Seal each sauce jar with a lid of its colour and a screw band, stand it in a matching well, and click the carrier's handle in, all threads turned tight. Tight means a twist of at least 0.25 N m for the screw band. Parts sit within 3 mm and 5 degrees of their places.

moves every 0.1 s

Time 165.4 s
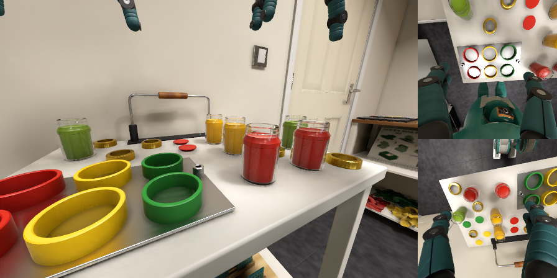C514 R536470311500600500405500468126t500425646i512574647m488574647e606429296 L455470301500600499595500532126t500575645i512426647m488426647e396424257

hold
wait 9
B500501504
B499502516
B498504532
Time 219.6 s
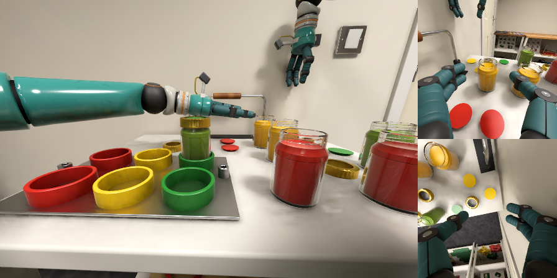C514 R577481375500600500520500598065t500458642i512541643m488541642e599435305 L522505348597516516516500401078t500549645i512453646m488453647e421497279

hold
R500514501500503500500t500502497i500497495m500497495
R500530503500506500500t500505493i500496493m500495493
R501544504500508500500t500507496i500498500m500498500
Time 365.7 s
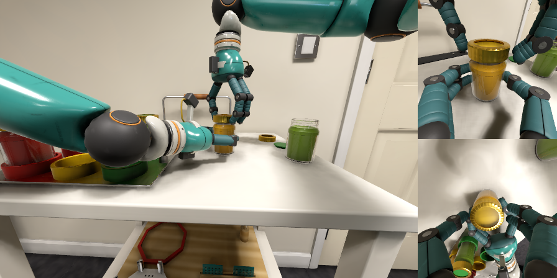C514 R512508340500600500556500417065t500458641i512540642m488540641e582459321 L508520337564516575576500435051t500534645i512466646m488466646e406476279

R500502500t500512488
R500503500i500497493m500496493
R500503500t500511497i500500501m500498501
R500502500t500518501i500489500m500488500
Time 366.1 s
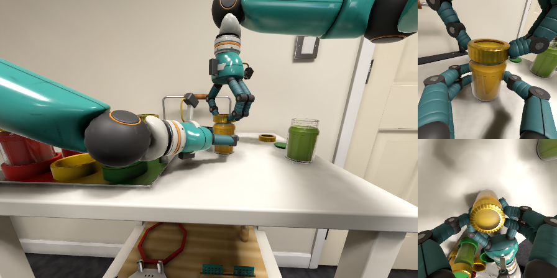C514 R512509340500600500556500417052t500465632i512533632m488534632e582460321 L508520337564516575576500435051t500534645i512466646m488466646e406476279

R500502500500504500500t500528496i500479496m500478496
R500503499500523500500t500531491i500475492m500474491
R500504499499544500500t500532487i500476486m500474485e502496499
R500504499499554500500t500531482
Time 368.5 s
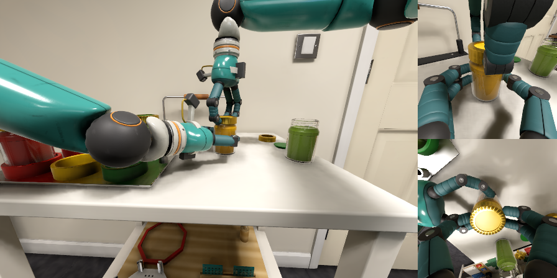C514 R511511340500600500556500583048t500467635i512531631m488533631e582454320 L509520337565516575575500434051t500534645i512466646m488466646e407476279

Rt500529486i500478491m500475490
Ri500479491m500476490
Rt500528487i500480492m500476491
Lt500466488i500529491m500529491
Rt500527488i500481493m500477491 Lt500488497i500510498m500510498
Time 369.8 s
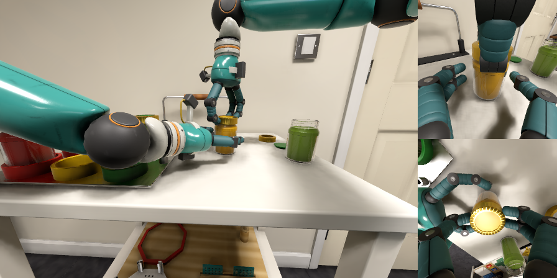C514 R512511340500600500562500578048t500467634i512530631m488533631e583454320 L508520337564516575576500435079t500550645i512454646m488454646e406476278

hold
hold
R501489500
R499476499500499500500
R489465496500494500500
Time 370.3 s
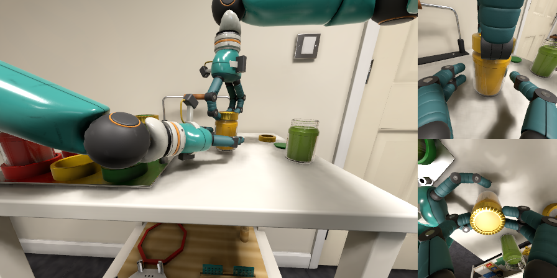C514 R512506340500600500562500578048t500467635i512530631m488533631e582452320 L508520337564516575576500435078t500549645i512453646m488453646e406476278

R479461491500488500500
R467461486500481500500e469483505
R458463483500475500500e459482505 L499499498
R452468480500471500500e453484504 L498496487
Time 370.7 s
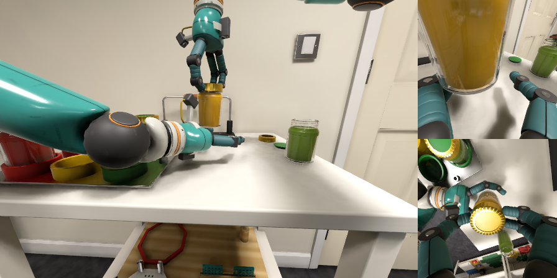C514 R499490334500600500539500592048t500467635i512530631m488533631e570445322 L508520337564516575576500435078t500549645i512453646m488453646e406476278

R450473479500470500500 L496492476
R448478478500469500500 L495489472
R447483478501468500500e446490495 L495491474
R445489478501467500500e447485489 L497495484
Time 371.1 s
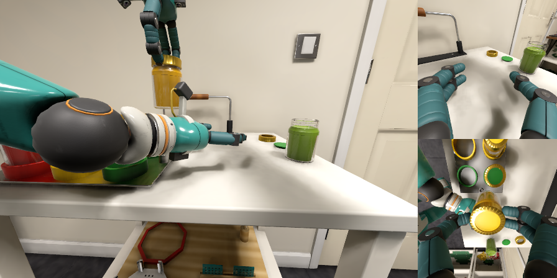C514 R476480326500600500494500600048t500467635i512530631m488533631e547441321 L506516326564516575576500435078t500549645i512453646m488453646e402473277

R445495478500467500500e447489486 L499498495
R448505479500469500500e449500486
R452515481500471500500e454507486
R460526485500476501500
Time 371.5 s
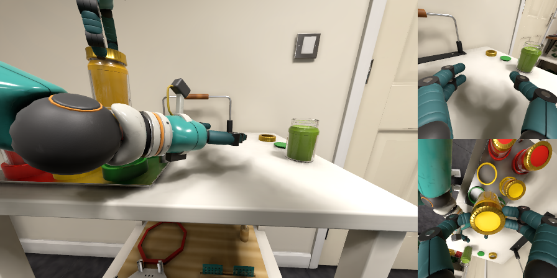C514 R454482317501600500449501586048t500467635i512530631m488533631e525439315 L506515325564516575576500435078t500549645i512453646m488453646e402473276

R471533488500482501500
R484536493500490501500
R492532497500495501500
R498519499
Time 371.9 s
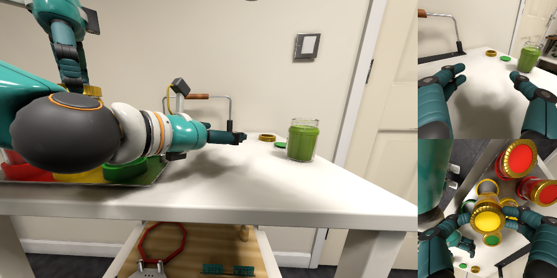C514 R445497314500600500434500575048t500467635i512530631m488533631e518447314 L506515325564516575576500435078t500549645i512453646m488453646e402473276

R500506500
R500499500t500527487i500482494
hold
hold
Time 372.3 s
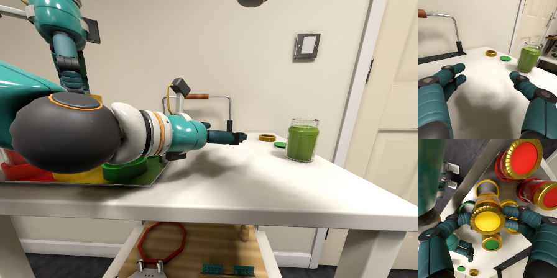C514 R445499314500600500434500575048t500467634i512530631m488533631e518449315 L506515325564516575576500435078t500549645i512453646m488453646e402473276

hold
R494501495501500499500
R489503490501500498500
R490505490
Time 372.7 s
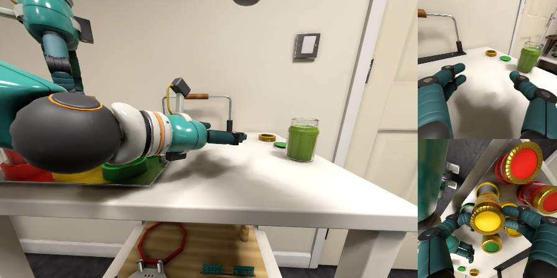C514 R442499311501600500434501575048t500467634i512530632m488533631e515449313 L506515325564516575576500435078t500549645i512453646m488453646e402473276

R494507494
R498510498
R499511500
R500512500e500503501
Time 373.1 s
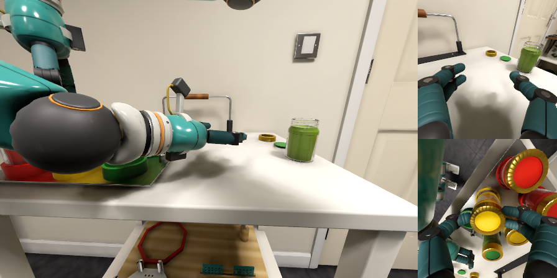C514 R441504310501600501434501575048t500467634i512530632m488533631e513451312 L506515325564516575576500435078t500549645i512453646m488453646e402473276

R500513499
R500511500
R501508500
R500503500
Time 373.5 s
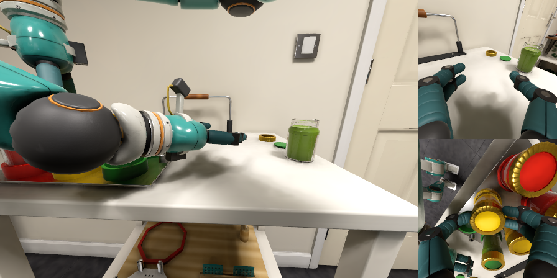C514 R441509310502600501434501575048t500467634i512530632m488533631e513453313 L506515325564516575576500435078t500549645i512453646m488453646e402473276

R500500500
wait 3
R500501500t500514495i500491498m500488497
Rt500500499i500499500m500499500
Rt500499501i500501500m500501502
Rt500497504i500503500m500502504
Rt500497506i500504503m500503507
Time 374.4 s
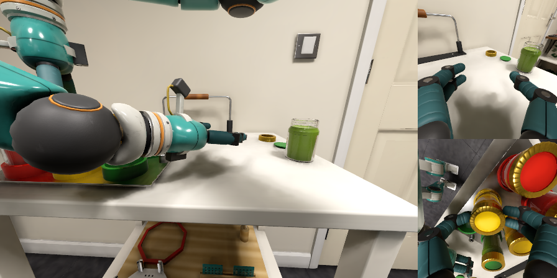C514 R441509310501600501434500575054t500463637i512532632m488535634e513453313 L506515325564516575576500435078t500549645i512453646m488453646e402473276

Rt500493509i500511512m500503509
Rt500495505m500505508
Rt500497502i500506508
Ri500500502m500502502
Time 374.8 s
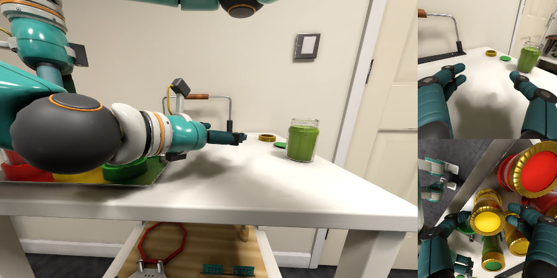C514 R441509310502600501434501575067t500458643i512543643m488541643e513453313 L506515325564516575576500435078t500549645i512453646m488453646e402473276

hold
Rt500500499
hold
Rt500500499
Ri500499499
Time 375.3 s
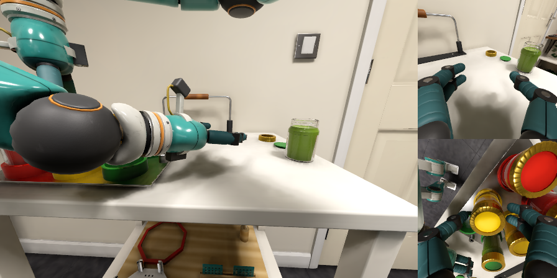C514 R441509310502600501434501575066t500458642i512541643m488541643e513453313 L506515325564516575576500435078t500549645i512453646m488453646e402473276

hold
hold
R500484500
R502468501500501499500
R509460503500505499500
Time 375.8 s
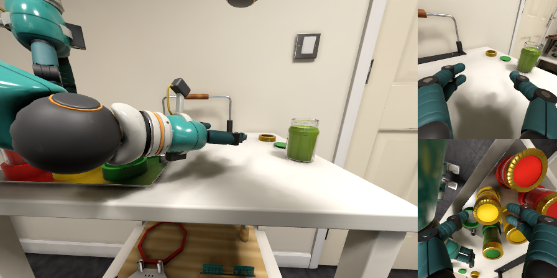C514 R441500310502600500435501576066t500458642i512541642m488541643e513450312 L506515325564516575576500435078t500549645i512453646m488453646e402473276

R518463506500509500500
R532469512500515500500e531481511
R544475517500521500500e542483515
R553484519500526500500e552489517
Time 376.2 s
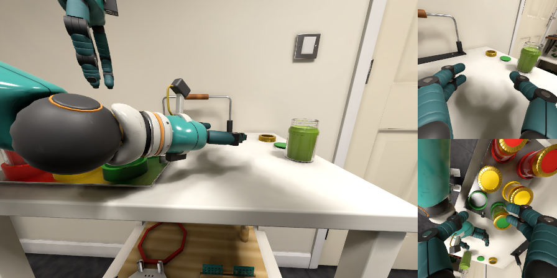C514 R457488316502600500457500590066t500458642i512541642m488541643e525442316 L506515325564516575576500435078t500549645i512453646m488453646e402473276

R557493521500529500500e557495516
R559500522500530499500e558498512
R559504522500530499500e558501508
R559508522500530500500e560504504
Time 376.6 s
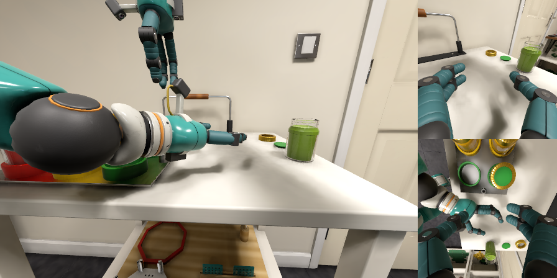C514 R482488325502600500500500600066t500458642i512541642m488541643e550441322 L506515325564516575576500435078t500549645i512453646m488453646e402473276

R559508522500530500500e559503499
R559512521500530500500e557506495
R557514521500529500500e554506491
R557516521500529500500e552506487
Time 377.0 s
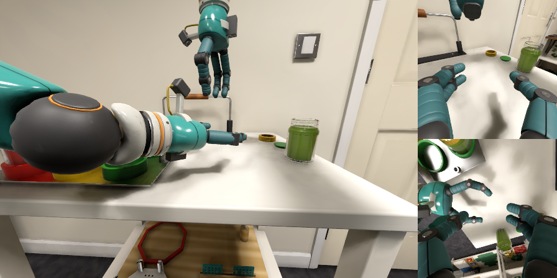C514 R507493333501600500543500590066t500458642i512541642m488541643e576443320 L506515325564516575576500435078t500549645i512453646m488453646e402473276

R557517521500529500500e550507484 L502499499
R557519521500529500500e547507481 L512500497500504500500
R557520522500528500500e542505479 L525500495500508500500
R556522521500528500500 L536500494500512500500
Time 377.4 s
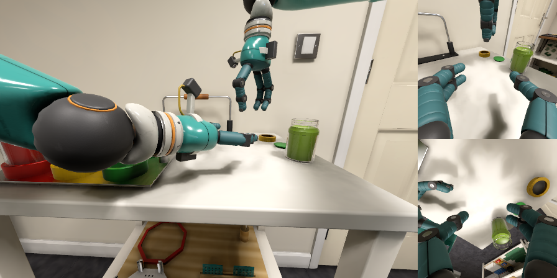C514 R532502342500600499577500564066t500458642i512541642m488541643e596446312 L513515323570516570571500429078t500549645i512453646m488453646e405473278

R554523520500527500500 L542500493500514500500e524500512
R551525519500526500500 L543501492500514500500
R546525518501523500500 L541501492500513500500
R536524514501518500500 L534500494500512500500
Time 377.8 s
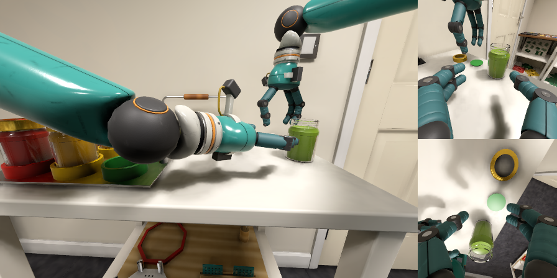C514 R554513350500600500595500532066t500458642i512541642m488541643e609449303 L532515320582516554555500417078t500549645i512453646m488453646e415475283

R524521509500512500500 L526500496500509500500
R512513504500506500500 L514500497500505500500
hold
R500500500
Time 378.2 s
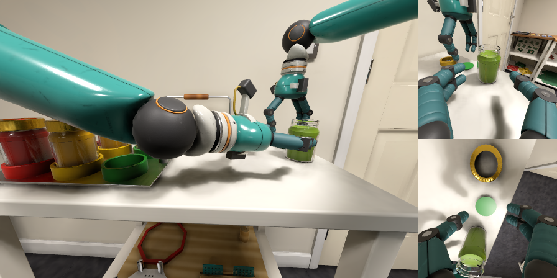C514 R558517351500600500597500524066t500458642i512541642m488541643e611450301 L537515319586516549550500413078t500549645i512453646m488453646e419476284

hold
hold
R499511498t500502497i500496494m500496494 L510506504
R498521496t500505493m500495493 L520511509
R499524496t500507496i500498500m500498500 L525511512
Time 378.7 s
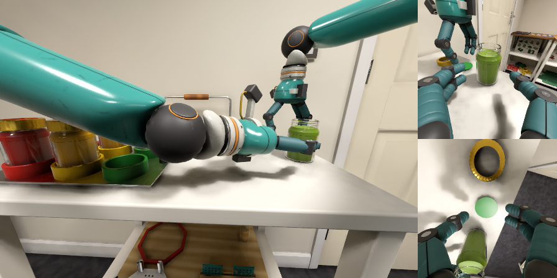C514 R558522350500600500597500524060t500460639i512537638m488537639e611451301 L541518321586515549550500413078t500549645i512453646m488453646e423479285

R500521497t500516496i500490499m500490499 L524507512
R499518498t500500498i500499498m500499498 L521503510
R499514499t500505500i500494497m500494497 L516501508
R500508500t500511498i500489495m500489495 L509500505
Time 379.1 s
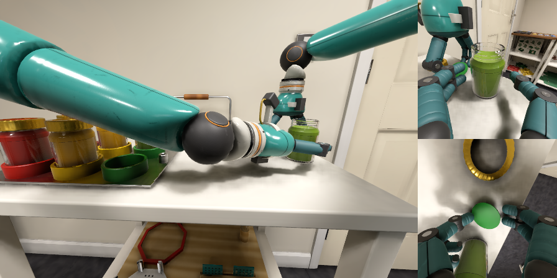C514 R558529350500600500597500524048t500468635i512533637m488533637e611454302 L550520325586515549549500413078t500549645i512453646m488453646e432482286

Rt500520494i500484494m500484494
R501503500500501500500t500513495i500490495m500489495
Rt500483501i500512502m500512502
Rt500479504
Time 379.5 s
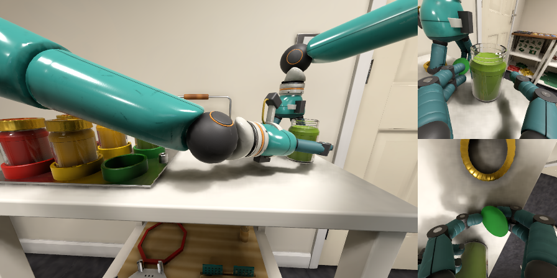C514 R558530350500600500597500524024t500481631i512522632m488521632e611454302 L551520326586516549550500413078t500549645i512453646m488453646e433482286

hold
Rt500492501i500508502m500509502
Rt500496500i500505501m500507501
Rt500497500i500505501m500506501
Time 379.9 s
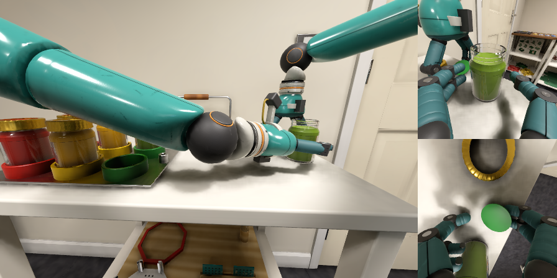C514 R558530350500600500597500524054t500463635i512534635m488534635e611454302 L551520326586515549550500413078t500549645i512453646m488453646e433482287

Rm500506501
Rt500507495i500496495m500496495 Lt500490500i500509500m500509500
R501503500 Lt500486500i500513500m500512500
R500503500i500494496m500494496 Lm500512500
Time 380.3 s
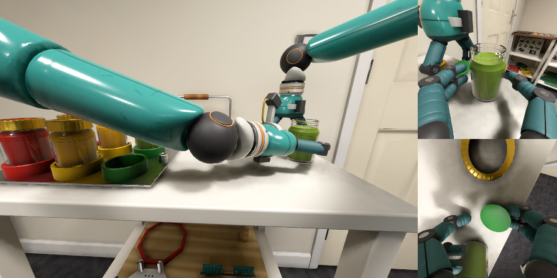C514 R558530350500600500597500524049t500467631i512533632m488533632e611454302 L551520326586516549550500413066t500542645i512459646m488459646e433482286

R500502500t500502498i500496498m500495498 Lm500507500
R500502500i500496499m500495499 Lm500503500
R500502500i500495500m500495500 Lt500494500i500504500m500504500
Rt500501500i500495500m500495500 Lt500492499i500506499m500506499
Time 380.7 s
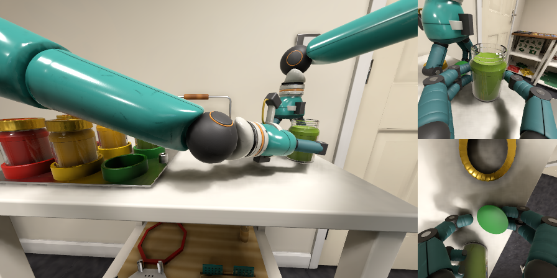C514 R558531350500600500597500524043t500469629i512528630m488528630e611454302 L551520326586516549550500413055t500537645i512464646m488464647e433482286

Rt500502500i500495500m500495500
Rt500507500i500495500m500495500 Lt500491499i500508499m500508499
Rt500506500i500495500m500495500
Ri500495500m500495500
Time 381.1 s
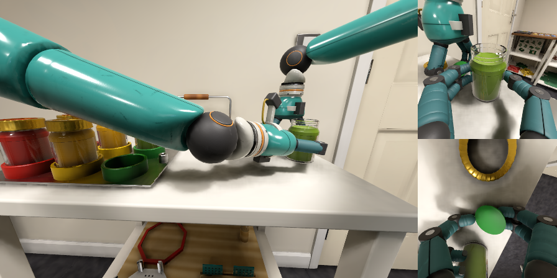C514 R558531350500600500597500524032t500473629i512523630m488523630e611454302 L551520326586516549550500413053t500536645i512465646m488465646e433482286

Rt500503500i500495500m500495500
Rt500503500i500495500m500495500
Rt500492501i500514501m500514501
Rt500487505i500523506m500523506
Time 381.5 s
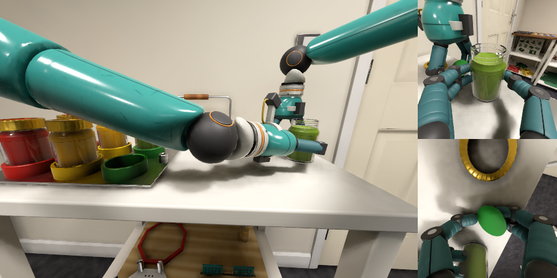C514 R558531350500600500597500524027t500476630i512519630m488519630e611454302 L551520326586516549550500413053t500536646i512465646m488465646e433482286

Rt500484505i500525506m500523506
Ri500520506m500519506
Rt500492502i500515504m500514504
hold
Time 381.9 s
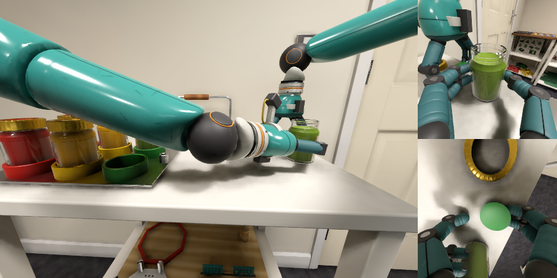C514 R557530350500600501597500524061t500461634i512539635m488538635e611454303 L551520326586515549550500413053t500536646i512465646m488465646e433482287

Rm500508503
Rt500500499i500506502
R503502500t500501500i500504502m500505502
R503493500i500502502m500504502
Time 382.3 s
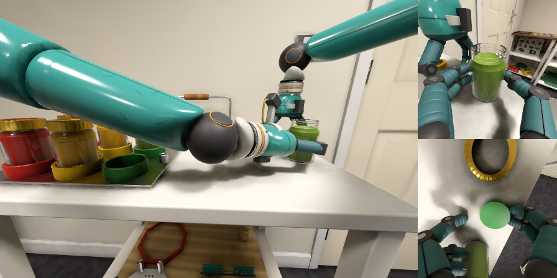C514 R558529350501600500597499524066t500459634i512543637m488542637e611454303 L551520326586515549550500413053t500536646i512465646m488465646e433482287

R502485500t500503501i500500502m500501502
R500478500t500503500i500494499m500495499
R500477500i500492498m500492498
R500478500i500493498
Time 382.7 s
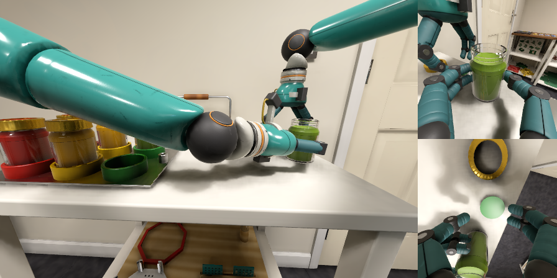C514 R558521350500600500597500524061t500462635i512540637m488540637e612452301 L551520326586516549550500413053t500536646i512465646m488465646e433482286

R500483500
R500492500
Ri500499500
R500500500
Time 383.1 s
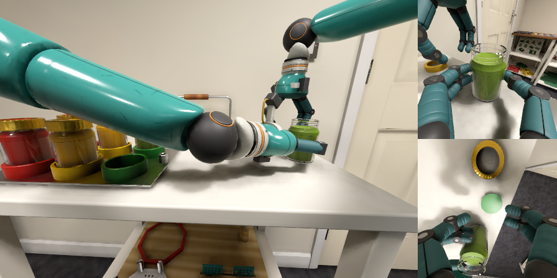C514 R558517350500600500597500524057t500463634i512537636m488537636e612451300 L551520326586516549550500413053t500536646i512465646m488465646e433482286

Re499497500
R500500500
hold
hold
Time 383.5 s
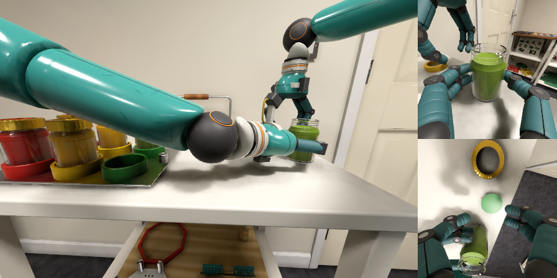C514 R558517350500600500597500524057t500463634i512536636m488537636e612450300 L551520326586516549550500413053t500536646i512465646m488465646e433482286

R503511501
R506522502
R506525502
R505521502
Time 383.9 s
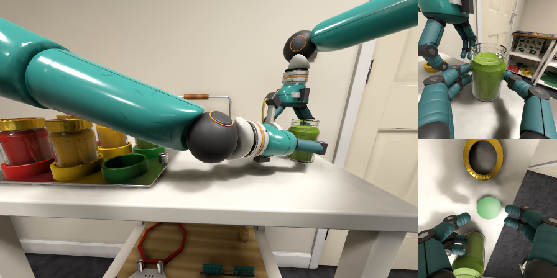C514 R560524350500600500597500524057t500463634i512536636m488537636e612452301 L551520326586516549550500413053t500536646i512465646m488465646e433481286

R503518501
R501514500
R500508500
hold
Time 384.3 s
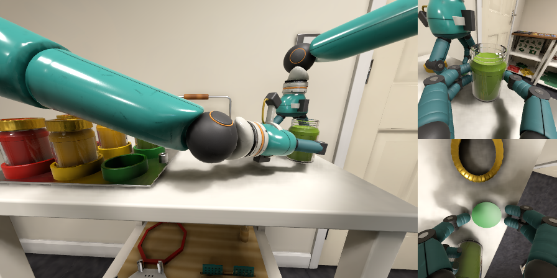C514 R561529351500600500597500523056t500463634i512536636m488536636e612453301 L551520326586516549550500413053t500536646i512465646m488465646e433482287

hold
Rt500502498i500495495m500495495
Rt500505495m500494495
Ri500495496
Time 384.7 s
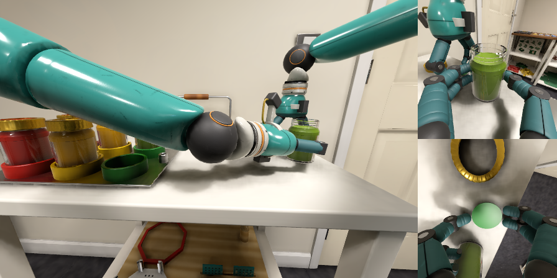C514 R561530350500600500597500524049t500466631i512532632m488531631e612453301 L551520326586516549550500413053t500536646i512465646m488465646e433482286

Ri500496498m500496498
Ri500496500m500495500
Rt500501500i500495500m500495500
Rt500501501i500495500m500495500
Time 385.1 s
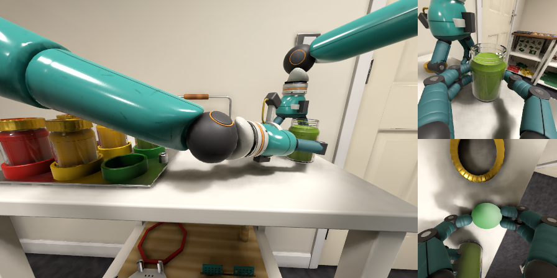C514 R561530350500600500597500524043t500467630i512527631m488527631e612453301 L551520326586516549550500413053t500536646i512465646m488465646e433481287

Rt500499502i500499500m500499500
Rt500502500i500499499m500499499
Rt500504500i500499499m500498499
Rt500504499m500498499
R500501500t500504498i500498499
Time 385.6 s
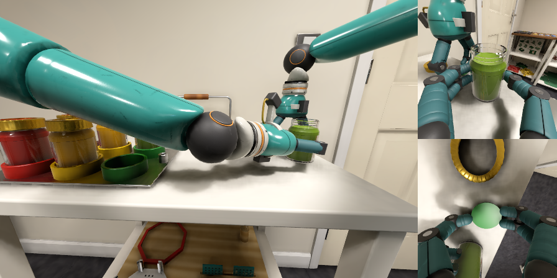C514 R561530350500600500597500524042t500468630i512527631m488527631e612453301 L551520326586516549550500413053t500536646i512465646m488465646e433482286

R500502500m500497499
R500503500
R500503500
R500503500
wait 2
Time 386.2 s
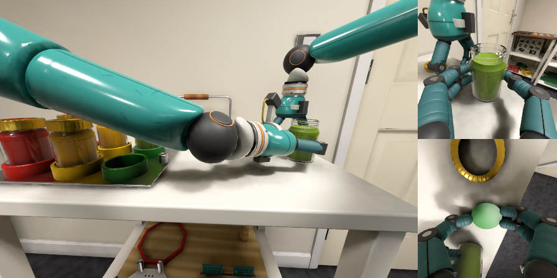C514 R561530351500600500597500524042t500468629i512527630m488527630e612454301 L551520326586516549550500413053t500536646i512465646m488465646e433482287

R500495500
R500486500500499500500
R500477500500498500500t500504499i500496500m500496500
R500471498500495500500
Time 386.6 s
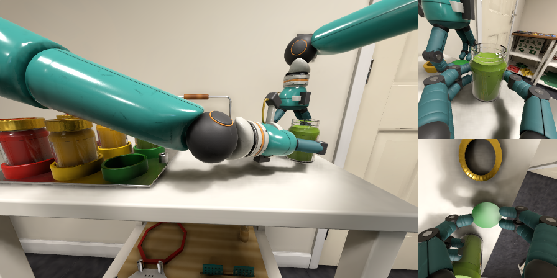C514 R561523350500600500597500526040t500469629i512526630m488526631e613452300 L551520326586516549550500413053t500536646i512465646m488465646e433482286

R499464496500485500500
R498461494500474500500
R496463491500461500500e501488495
R495469489500451500500
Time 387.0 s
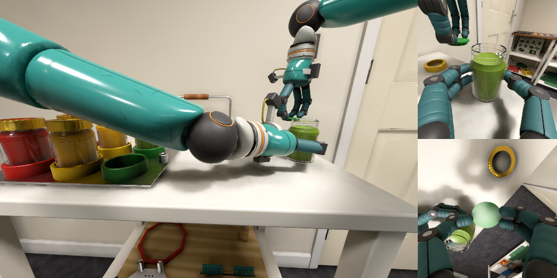C514 R559508347500600500575500566040t500469629i512526631m488526631e614448298 L551520326586516549550500413053t500536646i512465646m488465646e433482286

R494477487500447500500
R495485487500446499500
R495490487500446500500
R495493488500446500500
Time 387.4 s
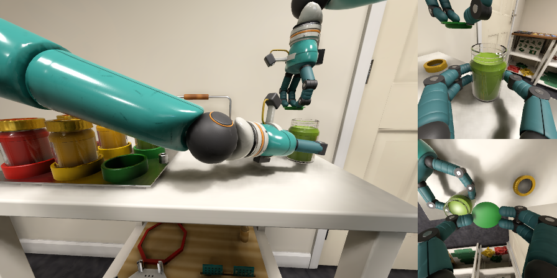C514 R557501342500600500506500600040t500469629i512526631m488526631e614447297 L551520326586516549550500413053t500536646i512465646m488465646e433482286

R495496488500446500500
R494499487500446500500
R494501487500446500500e501496497
R494502487500446500500
